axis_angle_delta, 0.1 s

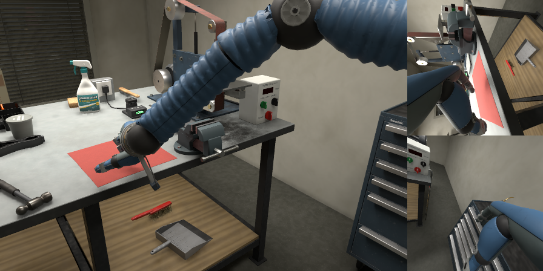R 643 103 1081, 0 0 -100, 100 0 0, 154, tips 26 -17 196, 37 167 199, 7 168 200, -22 168 194. L 415 1202 965, 22 82 -53, -97 25 -1, 67, tips 27 -11 198, 26 -138 200, 10 -70 120, -18 -64 107. Camera -400 797 1421, 91 13 -40, 14 -99 0

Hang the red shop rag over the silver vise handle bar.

right position: 0.0 0.0 0.0
left position: 0.5 0.9 -2.8; rotation: 0.22 -0.85 -0.48 0.5; gripper: 6.8; thumb: 0.0 0.0 0.0; index: 0.0 0.0 0.0; middle: 0.0 0.0 0.0; ring: 0.0 0.0 0.0
